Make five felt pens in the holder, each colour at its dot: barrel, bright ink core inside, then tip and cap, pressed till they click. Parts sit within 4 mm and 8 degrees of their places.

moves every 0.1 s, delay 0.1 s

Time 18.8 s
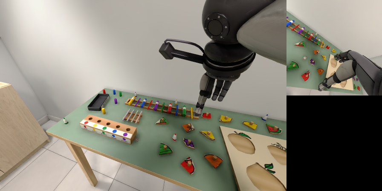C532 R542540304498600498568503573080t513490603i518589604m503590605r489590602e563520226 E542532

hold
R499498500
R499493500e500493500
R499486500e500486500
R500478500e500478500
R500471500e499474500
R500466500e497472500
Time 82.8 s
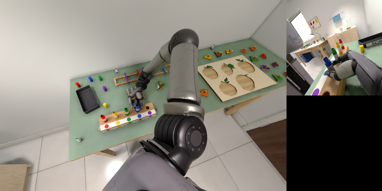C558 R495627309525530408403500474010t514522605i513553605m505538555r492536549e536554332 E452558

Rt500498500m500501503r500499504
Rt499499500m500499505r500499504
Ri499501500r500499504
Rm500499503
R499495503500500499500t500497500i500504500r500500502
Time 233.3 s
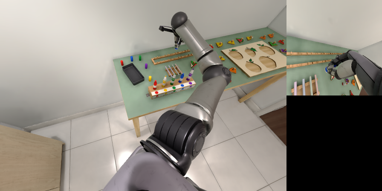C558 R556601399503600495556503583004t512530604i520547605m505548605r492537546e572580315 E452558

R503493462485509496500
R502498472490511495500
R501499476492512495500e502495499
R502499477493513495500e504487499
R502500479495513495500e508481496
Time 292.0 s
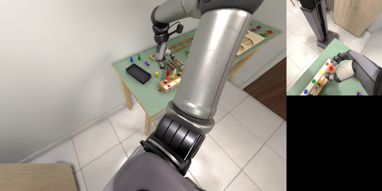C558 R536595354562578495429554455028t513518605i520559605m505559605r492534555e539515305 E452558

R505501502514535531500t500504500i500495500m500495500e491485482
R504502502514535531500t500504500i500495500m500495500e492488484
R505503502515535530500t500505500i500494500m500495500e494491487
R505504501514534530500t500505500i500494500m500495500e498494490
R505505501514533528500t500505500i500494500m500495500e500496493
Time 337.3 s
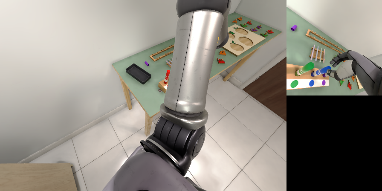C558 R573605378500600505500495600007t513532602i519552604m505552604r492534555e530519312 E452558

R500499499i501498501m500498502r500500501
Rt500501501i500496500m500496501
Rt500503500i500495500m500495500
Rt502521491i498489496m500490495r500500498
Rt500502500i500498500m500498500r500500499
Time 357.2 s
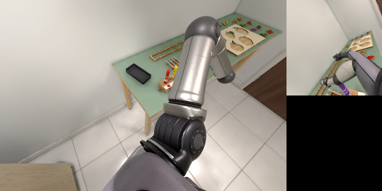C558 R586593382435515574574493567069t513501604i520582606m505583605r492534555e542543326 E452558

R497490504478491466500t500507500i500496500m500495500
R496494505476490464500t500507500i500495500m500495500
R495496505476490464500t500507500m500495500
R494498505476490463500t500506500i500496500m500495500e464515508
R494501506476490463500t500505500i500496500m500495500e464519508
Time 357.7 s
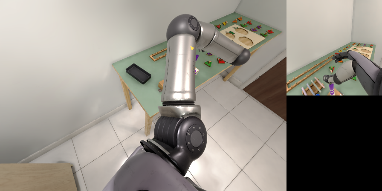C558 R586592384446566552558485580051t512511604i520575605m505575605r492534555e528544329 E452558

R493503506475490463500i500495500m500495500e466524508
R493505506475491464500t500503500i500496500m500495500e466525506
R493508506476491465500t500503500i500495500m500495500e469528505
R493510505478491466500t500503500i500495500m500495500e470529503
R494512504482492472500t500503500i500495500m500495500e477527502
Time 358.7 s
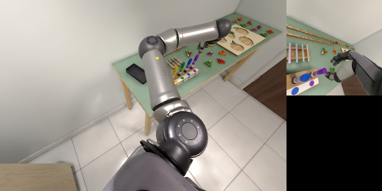C558 R584599386502600505534495594027t513520604i520560605m505559605r492534555e510560332 E452558

Rt500503500i500494500m500495500
Rt500503500i500494500m500495500
Rt500504500i500494500m500495500
Rt500504500i500494500m500495500
R500499498t500504500i500494500m500495500
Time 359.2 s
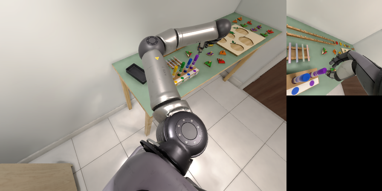C558 R584599386502600505534495594014t513525604i520551606m505552605r492534555e510560332 E452558

Rt500504500m500495500
Rt500504500
Rt500504500
Rt501508497i499496498m500496498
Rt500502500i500501500m501500500
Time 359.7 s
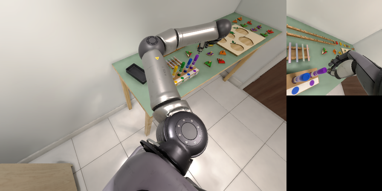C558 R584599385502600505534495594002t513531604i520546605m505546605r492534555e510560332 E452558

Ri500501500
R500502499m500502501
R500507499
R500512499
R500514499
R500513499
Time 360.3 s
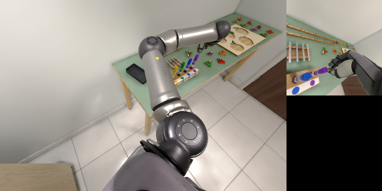C558 R584602385502600505534495594003t513531604i520547605m505547605r492534555e510561332 E452558

R500512499
R500511500
R500511500
R499514499e500509501
R499519500
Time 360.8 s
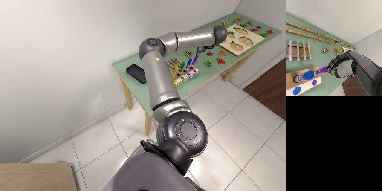C558 R585605386502600506534494594002t513531604i520547605m505547604r492534555e510562333 E452558

R499520500
R500520501
Rt500501500m500502501
Rt501508498i499496499m500498500r500500499
Rt502515494i498492497m500494498r500500498
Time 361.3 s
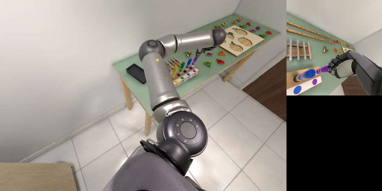C558 R585606387503600507534493594002t513533604i520547605m505549603r492534555e511564334 E452558

Rt503523489i497487494m500489496r500500497
Rt504522489i497485493m499491496
Rt504519491i498485494m499494498r500500498
Rt505517492r500500498
R500515503t505515493i498486495m500496499r500500498
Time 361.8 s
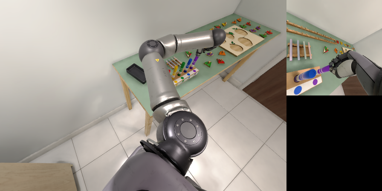C558 R585607386503600507534493594000t510538602i520549606m504543602r492534552e511564334 E452558

R500506503t504514494i497488495m501497499r500500498
R500495503t504512495i497490496r500500498
R501485501t503503499i498497498m501504502r500501500
R502474498t502484502i501511500m500517503r500500504
R505462489t501471503i502523501m501525503r500500506e504486499
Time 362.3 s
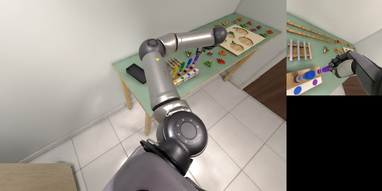C558 R585605385502600505534495594000t512538602i519546604m505547603r492534550e510561332 E452558

R508456483t500472503i501522501m500521502e506485499
R510459481t500482501m500512500e507486499
R510466484
R506478489i499502500
R503488494
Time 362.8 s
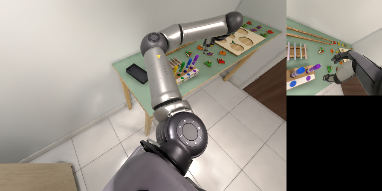C558 R588590380502600505534494594049t512508605i520570605m506570605r492534555e512556332 E452558

hold
R500498499
hold
hold
hold
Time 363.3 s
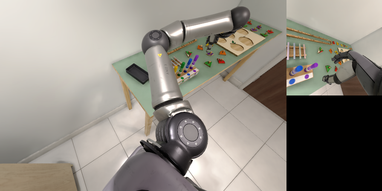C558 R589588379502600505534495594050t512508605i520571606m506571605r492534555e513555332 E452558

hold
hold
hold
hold
hold
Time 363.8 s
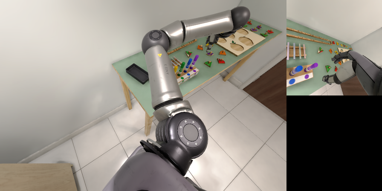C558 R589588379502600505534495594050t512508605i520571606m506571605r492534555e513555332 E452558

done
